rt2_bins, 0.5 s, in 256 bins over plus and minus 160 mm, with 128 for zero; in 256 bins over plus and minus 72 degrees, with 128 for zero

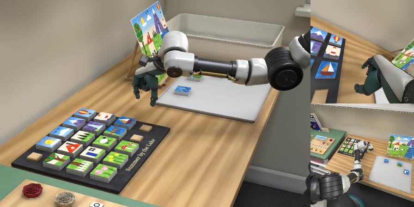R 544 -455 65, 1 0 -100, 55 -83 0, 35, tips 15 12 124, 15 82 125, 7 44 74, -10 40 65, -21 39 58. Base. Camera 733 918 686, -14 -90 -42, -99 15 3

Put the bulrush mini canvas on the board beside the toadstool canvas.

0 57 51 128 128 129 69 161 128 128 128 128 128 128 128 128 128 128 128 128 128 128 128 128 128 128
